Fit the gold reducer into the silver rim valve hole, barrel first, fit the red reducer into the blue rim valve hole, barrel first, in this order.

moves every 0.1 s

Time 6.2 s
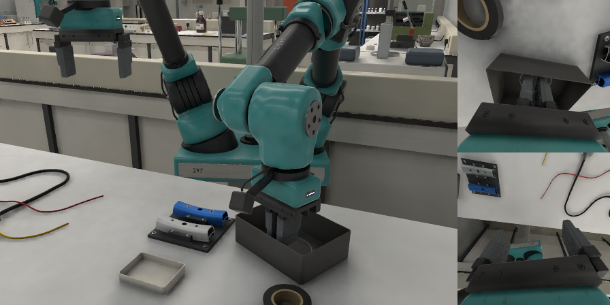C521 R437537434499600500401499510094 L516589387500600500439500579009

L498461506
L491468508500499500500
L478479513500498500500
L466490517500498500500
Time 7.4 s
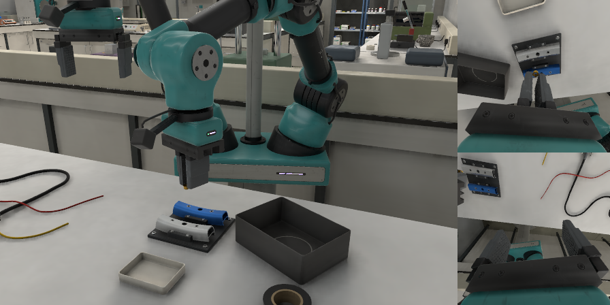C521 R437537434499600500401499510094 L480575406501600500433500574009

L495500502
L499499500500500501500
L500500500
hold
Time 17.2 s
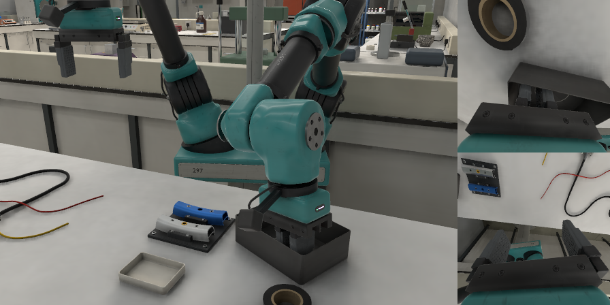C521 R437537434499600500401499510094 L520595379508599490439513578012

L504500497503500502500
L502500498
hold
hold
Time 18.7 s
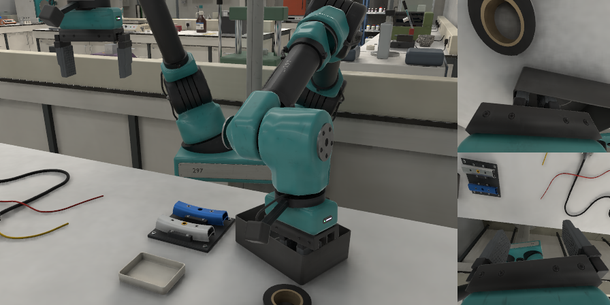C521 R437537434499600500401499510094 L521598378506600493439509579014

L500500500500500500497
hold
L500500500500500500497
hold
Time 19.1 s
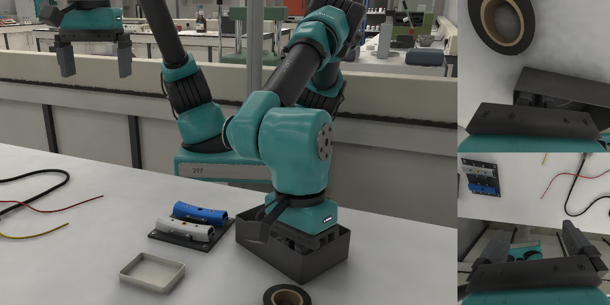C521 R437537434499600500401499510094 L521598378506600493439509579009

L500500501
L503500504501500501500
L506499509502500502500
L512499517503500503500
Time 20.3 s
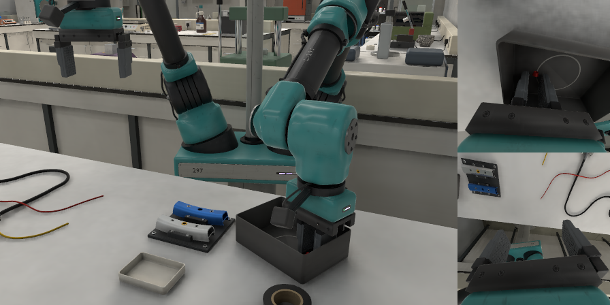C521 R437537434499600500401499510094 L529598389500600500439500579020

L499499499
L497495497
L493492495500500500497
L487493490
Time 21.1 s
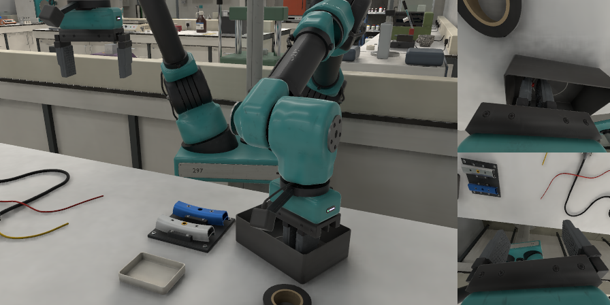C521 R437537434499600500401499510094 L522595383500600500439500579011

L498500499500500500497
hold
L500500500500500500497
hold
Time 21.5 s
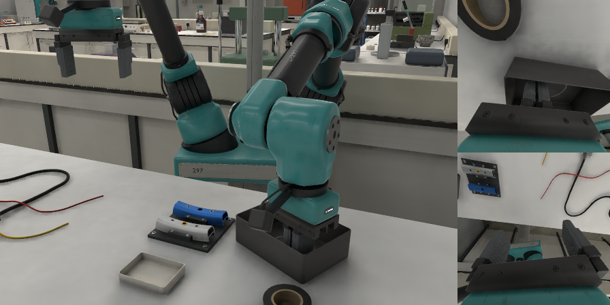C521 R437537434499600500401499510094 L521595383500600500439500579002

hold
L501501500
L501502501
L501503501
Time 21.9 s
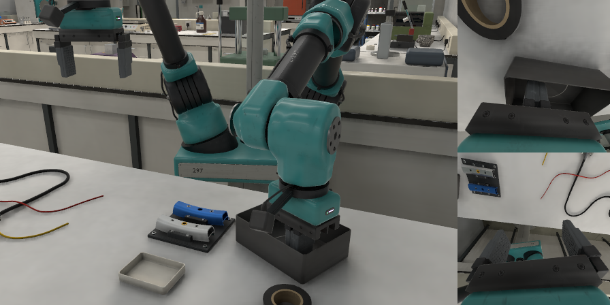C521 R437537434499600500401499510094 L521596383500600500439500579000

L500504500
L499503499
L498502498
L498502498
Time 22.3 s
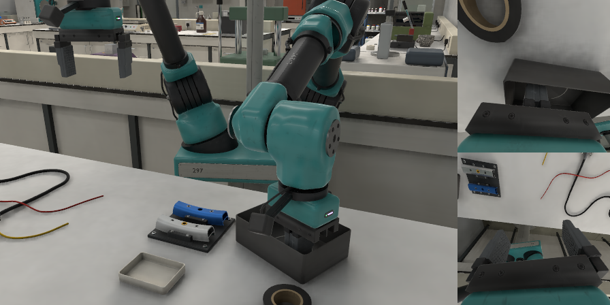C521 R437537434499600500401499510094 L521596382500600500439500579000

L498502498
L497502498
L497502498500500500524
L498499499
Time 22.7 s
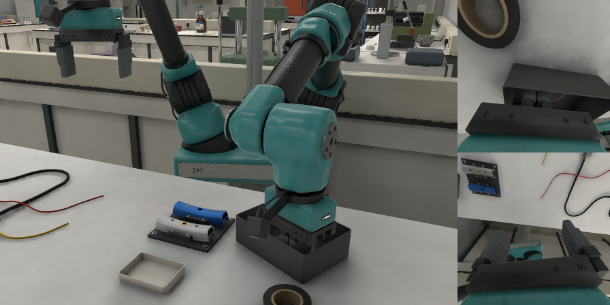C521 R437537434499600500401499510094 L520597382500600500439500579005

L501498501
L506498505
L511499508
L508499506
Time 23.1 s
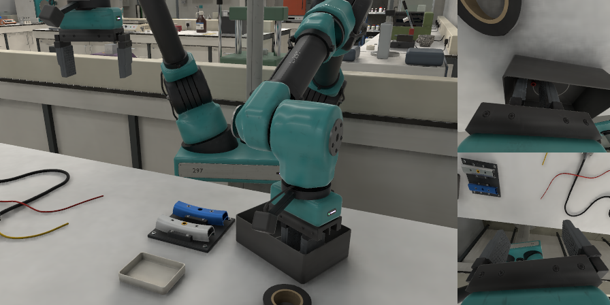C521 R437537434499600500401499510094 L523596384500600500439500579024

L503500502
hold
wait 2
L500502501
L500504501500500500494
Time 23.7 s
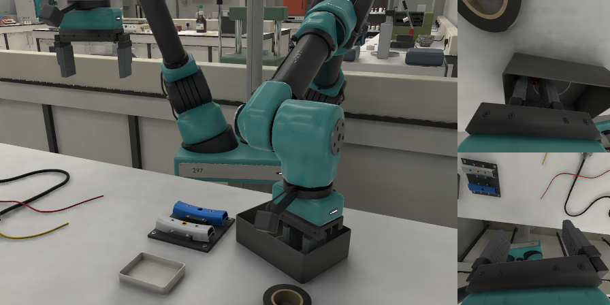C521 R437537434499600500401499510094 L523597384500600500439500579024

L500503500
L500501500500500500494
L500500500500500500494
L500500500500500500495
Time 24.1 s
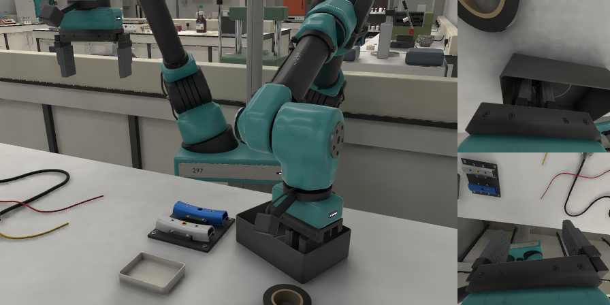C521 R437537434499600500401499510094 L523598384500600500439500579012

L500500500500500500496
L500500500500500500497
hold
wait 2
L500494500
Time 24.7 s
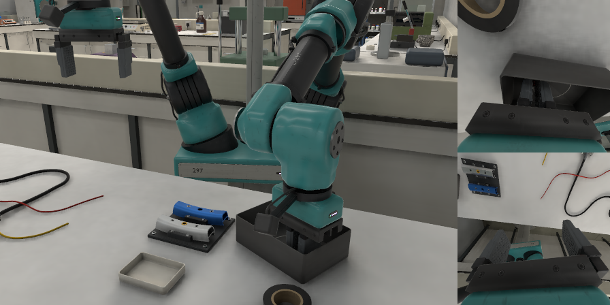C521 R437537434499600500401499510094 L523598384500600500439500579009

L500485500
L500472500
L499464501
L495463504
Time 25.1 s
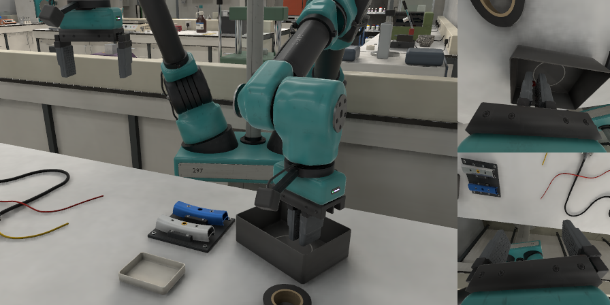C521 R437537434499600500401499510094 L523586384500600500439500579009

L489469507
L478482515500499500500
L468495522500498500500
L462502526500498500500
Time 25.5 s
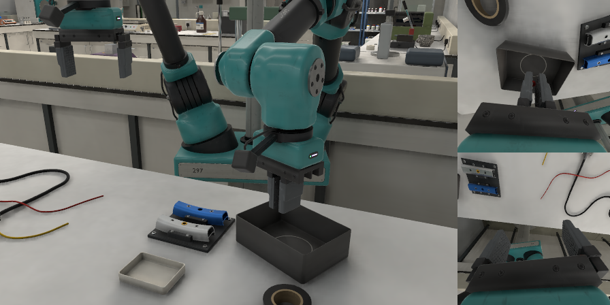C521 R437537434499600500401499510094 L514578391500600500438500578009

L462504527500498500500
L460505528500498500500
L461505527500498500500
L462505527500498500500
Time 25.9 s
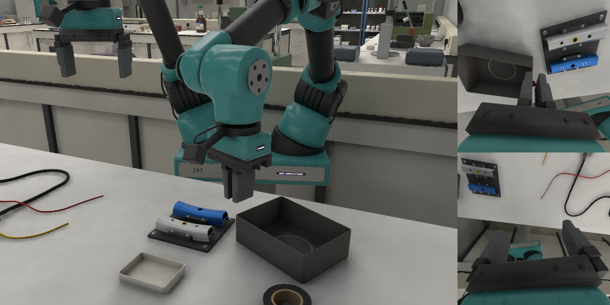C521 R437537434499600500401499510094 L497580403501600500435500576009

L465505524500498501500
L470504521
L476503516500499500500
L484502511
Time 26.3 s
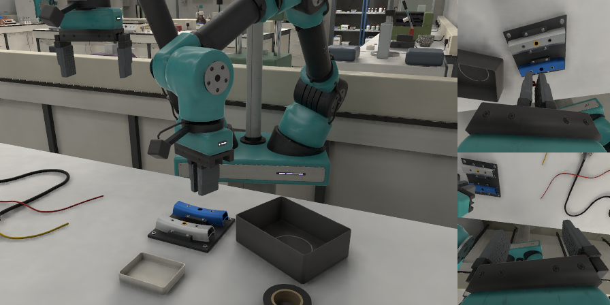C521 R437537434499600500401499510094 L483582413500600500433500574009

L491501506
L496501503
hold
L500500500
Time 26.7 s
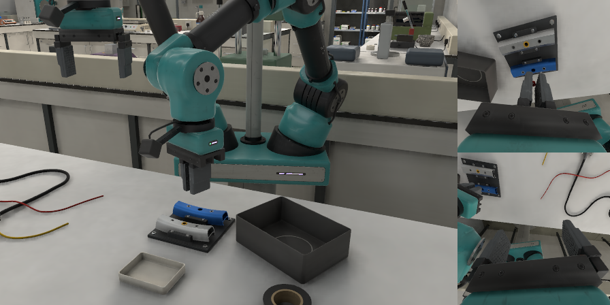C521 R437537434499600500401499510094 L481582415500600500433500574009

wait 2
L500504500
L500509500
L500514500
L500516500
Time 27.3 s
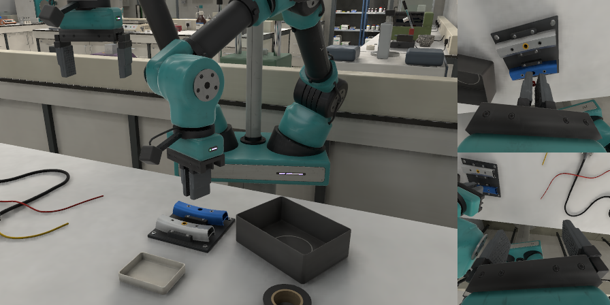C521 R437537434499600500401499510094 L481586415500600500433500574009

L500514500
L500510500
L500506500
L500504500
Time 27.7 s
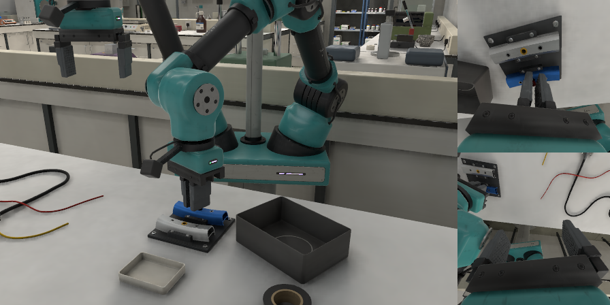C521 R437537434499600500401499510094 L481590415500600500433500574009

L500502500
L500502499
L500502500
L500503500
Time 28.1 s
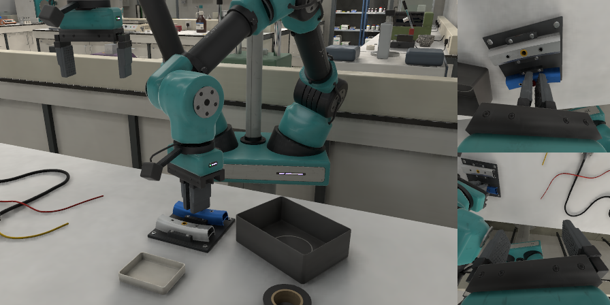C521 R437537434499600500401499510094 L481592415500600500433500574009

L500502500
L500502500
L500502500
hold
L500502500
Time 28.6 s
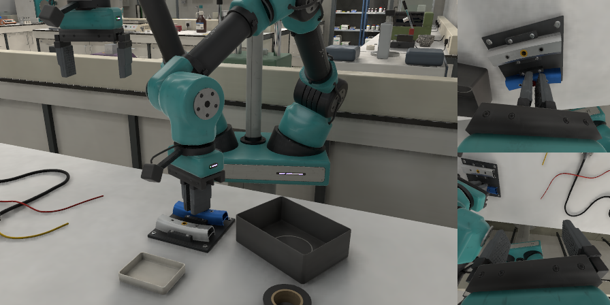C521 R437537434499600500401499510094 L481592415500600500433500574009

hold
L500500500500499500506
hold
hold
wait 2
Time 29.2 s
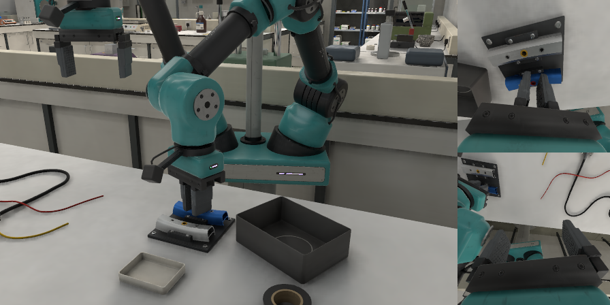C521 R437537434499600500401499510094 L481592415500600500433500574015

L500498500
L500496500500500500485
hold
L500499500
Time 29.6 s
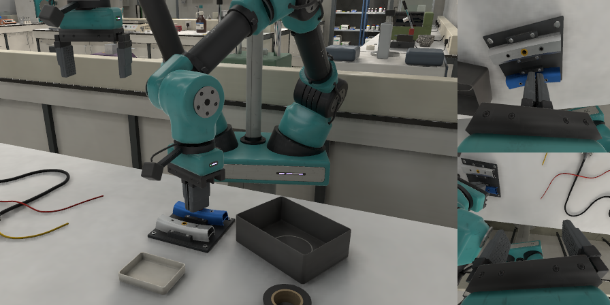C521 R437537434499600500401499510094 L481591415500600500433500574000

hold
hold
L500501500
L500503500
L500505500
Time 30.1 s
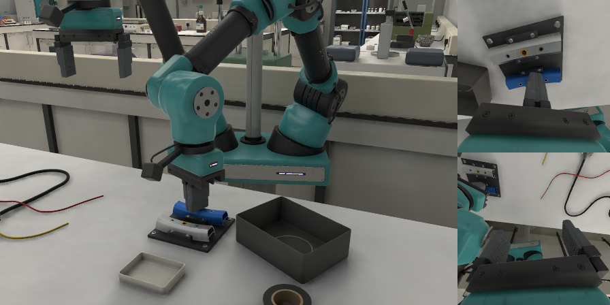C521 R437537434499600500401499510094 L481592415500600500433500574000

L500504500
L500503500
hold
hold
L500497500
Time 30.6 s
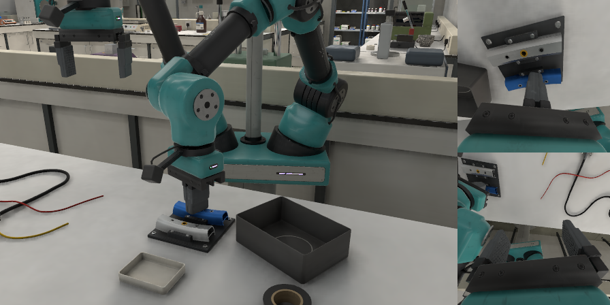C521 R437537434499600500401499510094 L481592415500600500433500574000

L500490500500500500540
L500476500
L502466499
L504462498
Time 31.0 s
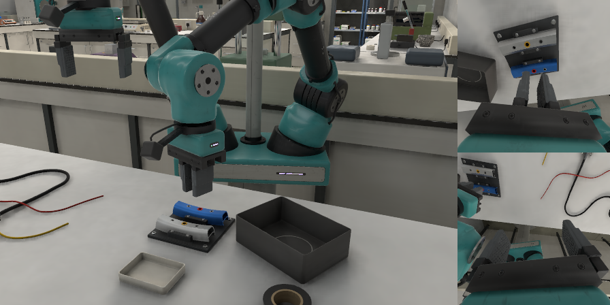C521 R437537434499600500401499510094 L482581414500600500433500574022

L504463498
L504468498
L504476498
L503484499
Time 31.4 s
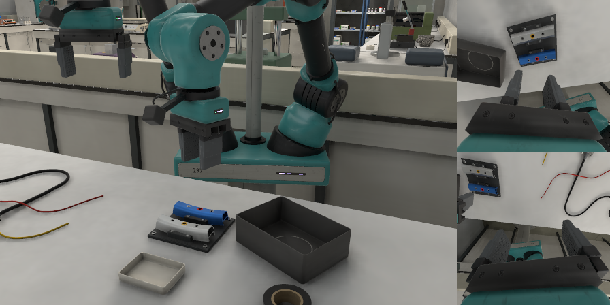C521 R437537434499600500401499510094 L483568414500600500433500574040

L502491500
L501496500
hold
hold
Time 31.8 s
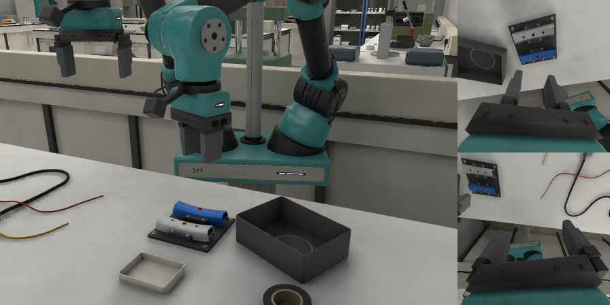C521 R437537434499600500401499510094 L484567414500600500433500574040

hold
hold
hold
hold
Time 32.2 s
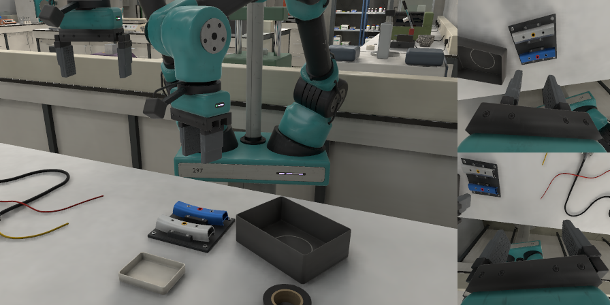C521 R437537434499600500401499510094 L484567414500600500433500574040

hold
hold
hold
hold
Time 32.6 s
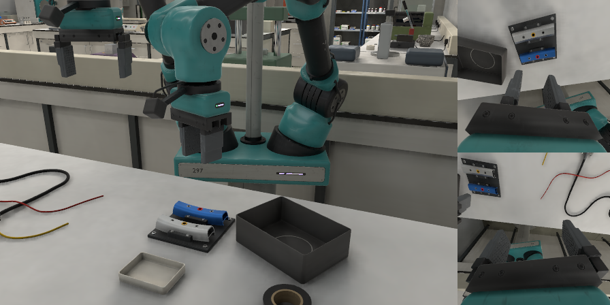C521 R437537434499600500401499510094 L484567414500600500433500574040

done
